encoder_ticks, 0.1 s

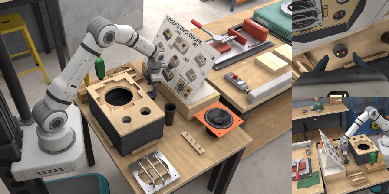R joints -27 40 95 2 48 22, 557 258 75, -6 -1 -100, 7 -100 0, 78. Torso joints 478. Base. Camera 249 -859 1143, 17 69 -70, 98 -22 2
1742,2499,3132,2068,2600,2297,78,478,0,0,2048

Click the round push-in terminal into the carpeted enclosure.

1743,2510,3110,2064,2632,2139,78,478,0,0,2048
